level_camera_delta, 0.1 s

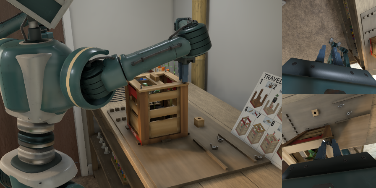R 155 366 1215, -1 100 -1, 33 -1 -95, 20. L -470 310 1442, 0 100 -1, 94 0 -34, 22. Base. Camera 638, -1 33 94, 100 4 0

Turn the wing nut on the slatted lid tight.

R500500503500502500480 L501500500 B500500500
